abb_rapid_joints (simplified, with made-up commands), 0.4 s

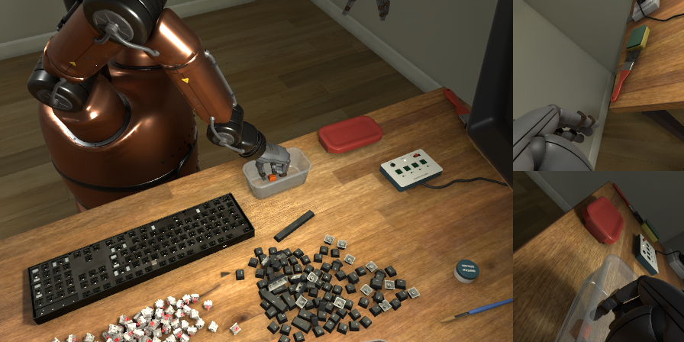R joints 0 38 -5 128 -13 -17 -22, 452 -120 19, -1 0 -100, 89 46 0, 16, tips 13 19 104, 13 59 106, 5 37 57, -9 34 51. L joints 4 29 -16 84 3 27 -23, 594 337 203, 0 0 -100, -100 0 0, 81, tips 13 10 103, 18 -89 104, 3 -89 105, -11 -90 102. Torso joints 19. Camera 580 -796 770, -16 66 -73, 97 24 0
T_ROB_R: MoveAbsJ [-0.2,37.5,-4.9,127.6,-13.3,-17.4,-22.4], v10, fine, tool0;
T_ROB_R: g_MoveTo 16.1;
T_ROB_R: Set_thumb [12.6,19.2,104.4];
T_ROB_R: Set_index [12.8,59.0,105.6];
T_ROB_R: Set_middle [5.4,36.8,56.6];
T_ROB_R: Set_ring [-8.6,34.4,50.6];
T_ROB_L: MoveAbsJ [3.7,29.1,-15.8,84.2,2.6,26.7,-23.4], v10, fine, tool0;
T_ROB_L: g_MoveTo 80.6;
T_ROB_L: Set_thumb [12.6,10.3,103.3];
T_ROB_L: Set_index [17.8,-89.0,104.3];
T_ROB_L: Set_middle [3.4,-89.5,105.3];
T_ROB_L: Set_ring [-10.6,-90.1,102.1];
Set_torso [19.0];

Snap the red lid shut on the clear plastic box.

T_ROB_R: MoveAbsJ [-0.4,36.8,-4.9,127.7,-13.1,-16.8,-22.3], v20, fine, tool0;
T_ROB_R: g_MoveTo 16.3;
T_ROB_R: Set_thumb [12.7,18.9,104.4];
T_ROB_R: Set_index [12.7,60.0,105.5];
T_ROB_R: Set_middle [5.4,36.9,61.0];
T_ROB_R: Set_ring [-8.6,33.8,54.9];
